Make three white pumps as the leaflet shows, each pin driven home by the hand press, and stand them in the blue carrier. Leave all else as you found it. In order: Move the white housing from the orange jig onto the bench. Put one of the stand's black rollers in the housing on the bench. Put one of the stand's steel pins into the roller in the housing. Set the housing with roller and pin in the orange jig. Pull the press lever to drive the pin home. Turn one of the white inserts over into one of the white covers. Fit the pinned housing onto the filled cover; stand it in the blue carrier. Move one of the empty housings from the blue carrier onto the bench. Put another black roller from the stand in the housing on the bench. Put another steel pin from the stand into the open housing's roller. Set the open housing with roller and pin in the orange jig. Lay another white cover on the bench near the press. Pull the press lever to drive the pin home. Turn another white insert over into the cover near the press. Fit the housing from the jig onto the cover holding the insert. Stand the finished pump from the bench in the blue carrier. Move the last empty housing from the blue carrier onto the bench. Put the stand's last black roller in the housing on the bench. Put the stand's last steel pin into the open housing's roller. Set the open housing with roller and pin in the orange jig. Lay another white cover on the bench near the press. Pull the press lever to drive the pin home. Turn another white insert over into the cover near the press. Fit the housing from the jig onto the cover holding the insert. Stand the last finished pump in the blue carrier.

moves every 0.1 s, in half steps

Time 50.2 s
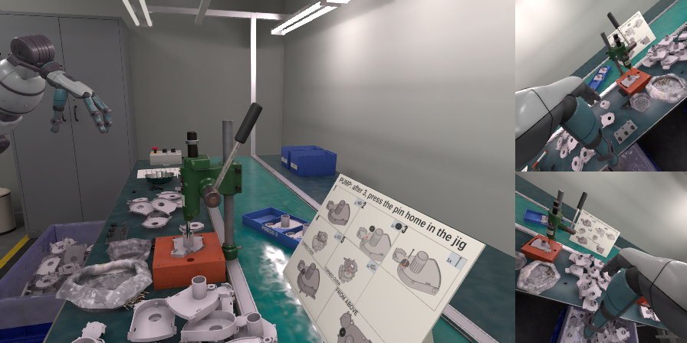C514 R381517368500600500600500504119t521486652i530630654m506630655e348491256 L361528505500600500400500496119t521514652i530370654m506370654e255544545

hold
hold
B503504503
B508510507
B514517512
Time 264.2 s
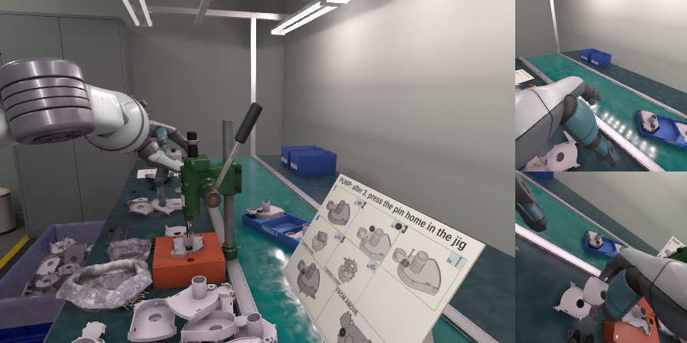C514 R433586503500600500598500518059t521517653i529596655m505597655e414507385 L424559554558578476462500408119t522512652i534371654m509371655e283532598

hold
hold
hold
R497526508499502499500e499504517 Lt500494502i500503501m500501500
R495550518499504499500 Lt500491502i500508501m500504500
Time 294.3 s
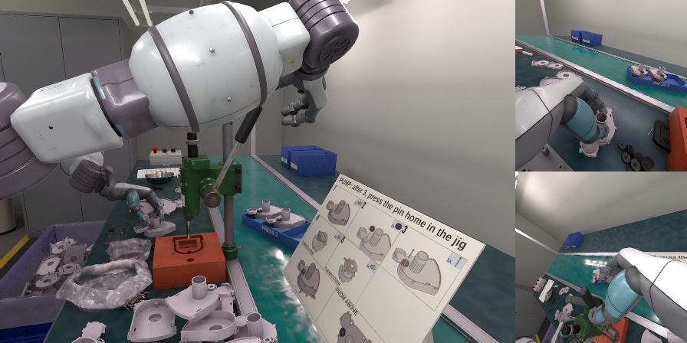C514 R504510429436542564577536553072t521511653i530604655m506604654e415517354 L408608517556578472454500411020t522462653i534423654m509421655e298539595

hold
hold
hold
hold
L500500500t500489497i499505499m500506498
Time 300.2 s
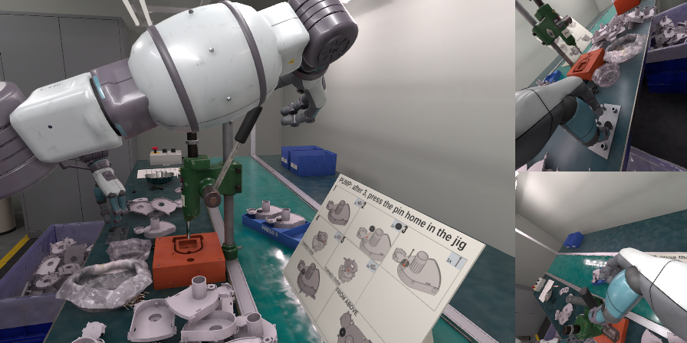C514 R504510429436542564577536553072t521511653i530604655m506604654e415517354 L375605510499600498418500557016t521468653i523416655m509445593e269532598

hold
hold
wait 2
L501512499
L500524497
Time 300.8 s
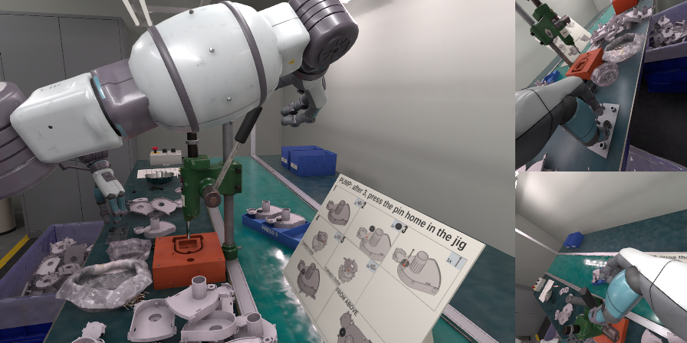C514 R504510429436542564577536553072t521511653i530604655m506604654e415517354 L375606510499600498418500557016t521468653i523416655m509445593e269532598

L500530497
L501526499
L500516500
hold
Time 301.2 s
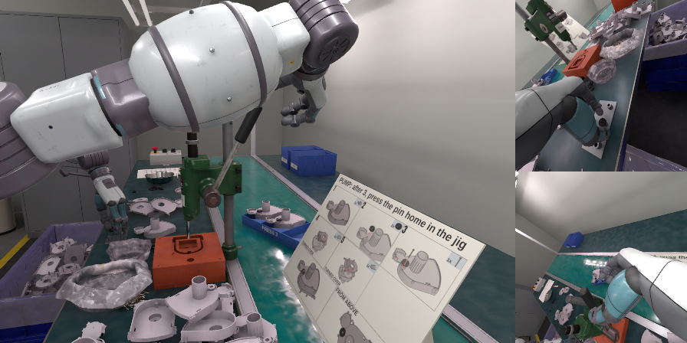C514 R504510429436542564577536553072t521511653i530604655m506604654e415517354 L375611510499600498418500557016t521468653i523416655m509445593e271533598

hold
hold
Lt500496500i500505500
Lt500495500i501506500
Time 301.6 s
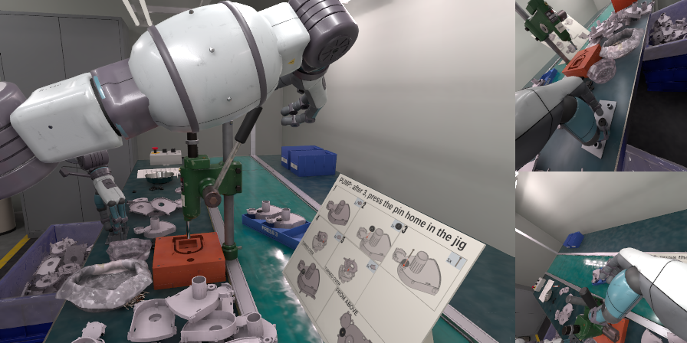C514 R504510429436542564577536553072t521511653i530604655m506604654e415517354 L375611510499600498418500557013t521466653i523419655m509445593e270533598

Lt500495500i501506500
Lt500496500i501506500
Lt500496500i501506500
Lt500501500i501506500
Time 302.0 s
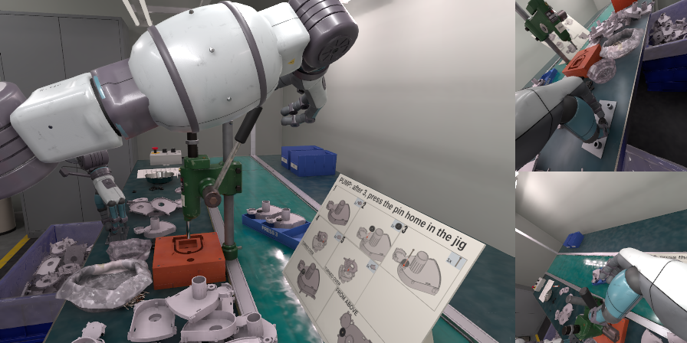C514 R504510429436542564577536553072t521511653i530604655m506604654e415517354 L375611510499600498418500557006t521462653i524425656m509445593e270533598

Lt500498500i500504499m500500499
Lt501493498i501507497m500500497
Lt501487496i501510496m500501496
Lt501487496m500500496
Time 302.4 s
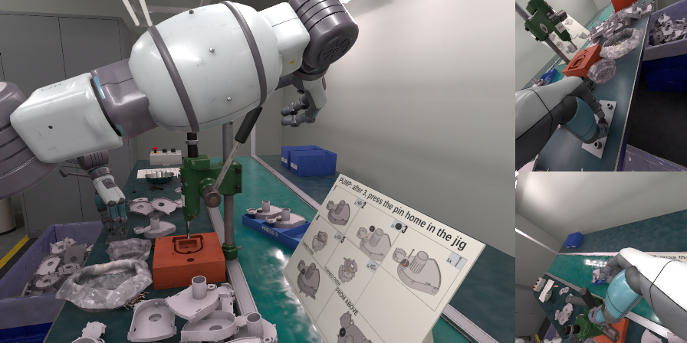C514 R504510429436542564577536553072t521511653i530604655m506604654e415517354 L375611510499600498418500557005t521461653i524427655m509446590e270533598

Lt501488497i502511497m500500496
Lm500500496
L500494500m500500496
L500482500m500500496
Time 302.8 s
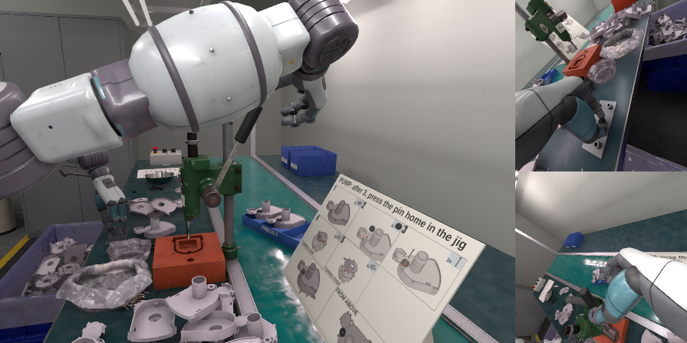C514 R504510429436542564577536553072t521511653i530604655m506604654e415517354 L375610510499600498418500557005t521461653i524426655m509445585e270533598

L508468500e506484500
L523458501500502500500m500500496
L550458500500504500500
L578466501500508500500
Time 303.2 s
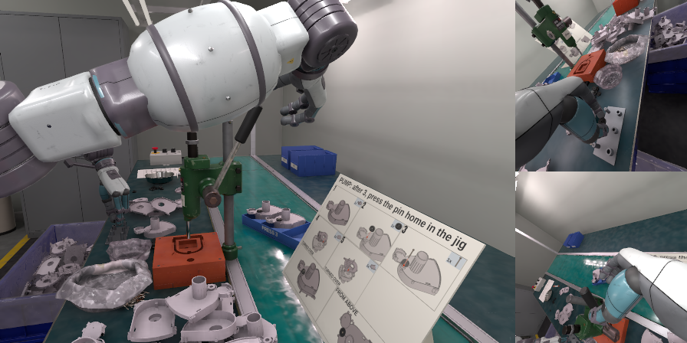C514 R503510429436542564577536553072t521511653i530604655m506604654e415517354 L382603510499600498419500558005t521461653i524426655m509445580e274529598

L598480502500510500500t502489497m500499498e592468490
L606498502501510499500e599470486
L595516502501508499500
L572532501501506499500
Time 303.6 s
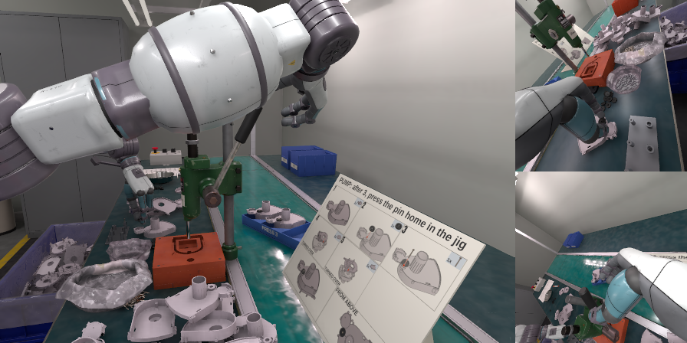C514 R504510429436542564577537553072t521511653i530604655m506604654e415517354 L401603510499600499423500563005t521461653i524426655m509444579e293524596

L545534501501504499500
hold
hold
hold
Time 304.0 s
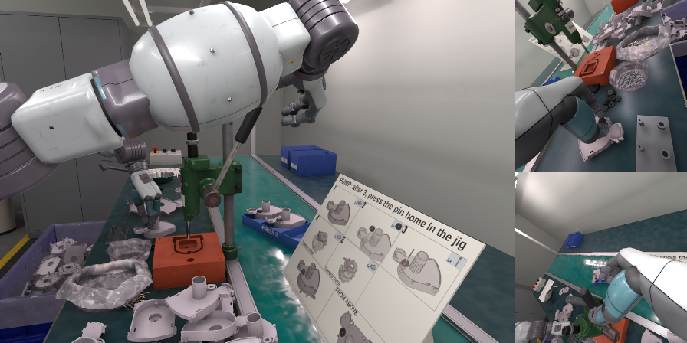C514 R504510429436542564577536553072t521511653i530604655m506604654e415517355 L405607510499600499424500564005t521461653i524426655m509444579e299525594

L500500500
hold
hold
hold
hold
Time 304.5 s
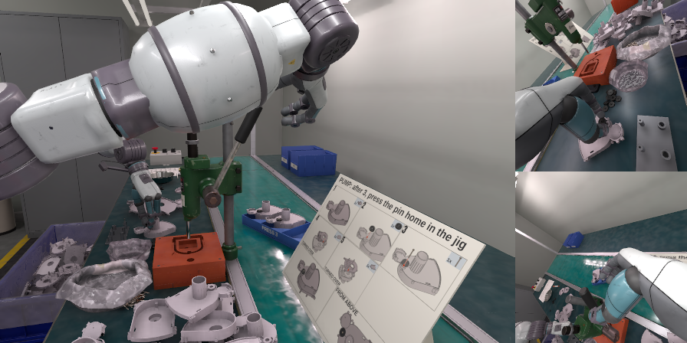C514 R504510429436542564577536553072t521511653i530604655m506604654e415517355 L405607510499600500423500564005t521461653i524426655m509444579e299525594

L496506498499502501500
L493514498499504501500
L493516498
L497514500
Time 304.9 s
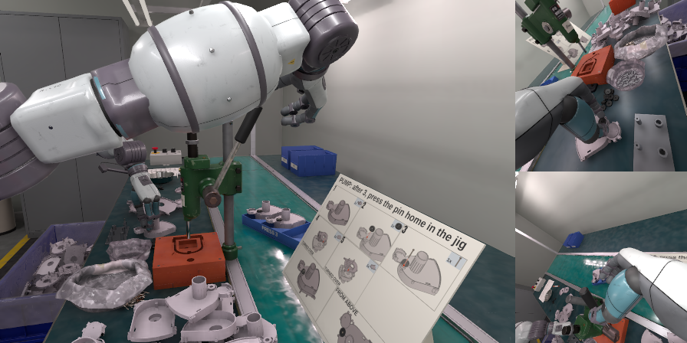C514 R504510429436542564577536553072t521511653i530604655m506604654e415517355 L404609510499600499425500566005t521461653i524426655m509444579e299526594

hold
hold
hold
hold
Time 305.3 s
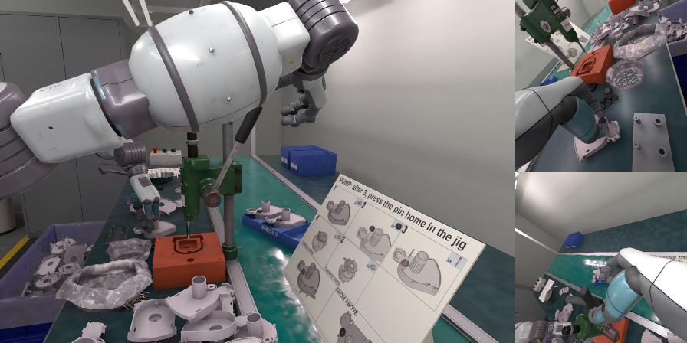C514 R504510429436542564577536553072t521511653i530604655m506604654e415517355 L404610510499600499425500566005t521461653i524426655m509444579e299526594

hold
Lt501494499i501506498
Lt500501500i500501500
Li500499500
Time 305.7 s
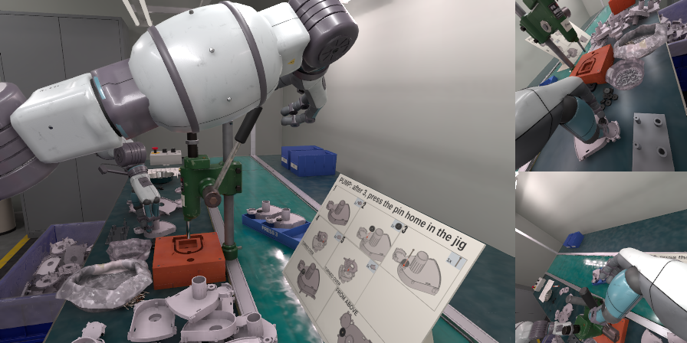C514 R504510429436542564577536553072t521511653i530604655m506604654e415517355 L404610510499600499425500566007t521463653i524426655m509444579e299526595

hold
Lt501500500i500499500
Lt500501500i500499500
Lt500505500i499496500
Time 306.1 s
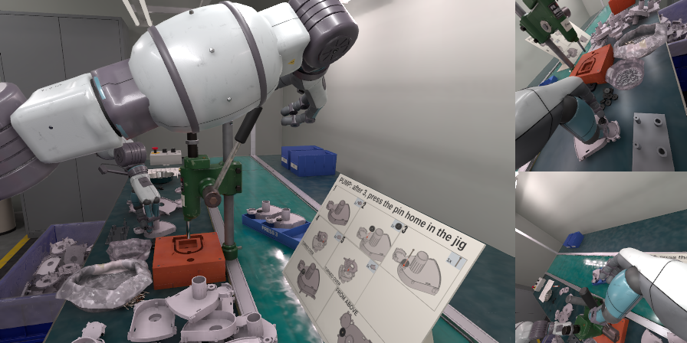C514 R504510429436542564577536553072t521511653i530604655m506604654e415517355 L404610510499600499425500566009t521464653i524424655m509444579e299526595

Li499496500
Lt500503500i499496500m500500502
hold
L500494500m500500502
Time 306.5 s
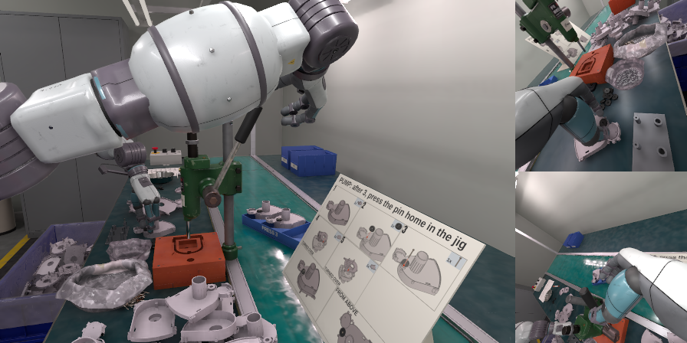C514 R504510429436542564577536553072t521511653i530604655m506604654e415517355 L404610510499600499425500566015t521467653i523419655m509444580e299526594

L500484500t500499500i500499499m500499504
L500468500t500498500m500501508e494486500
L500456500m500500506e492480500
L501448499e490478501
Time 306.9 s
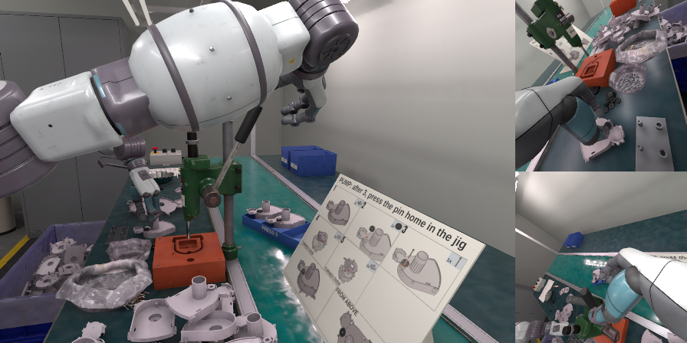C514 R504510429436542564577536553072t521511653i530604655m506604654e415517354 L404604510499600499425500566013t521466653i523418654m509445587e298524595

L500454500m500500503
L500466500m500500503
L500484500
Lm499500502
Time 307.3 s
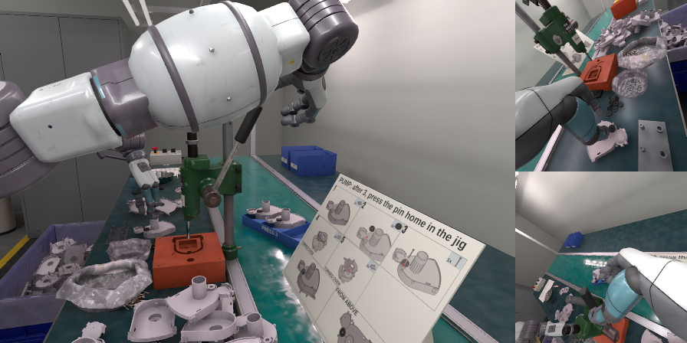C514 R504510429436542564577536553072t521511653i530604655m506604654e415517354 L404597510499600499425500566013t521465653i523418654m509445590e297522595

hold
Lm500501502
hold
Lt500505501i499493502
Lt500520503i498477503
Lt500536502i499465501
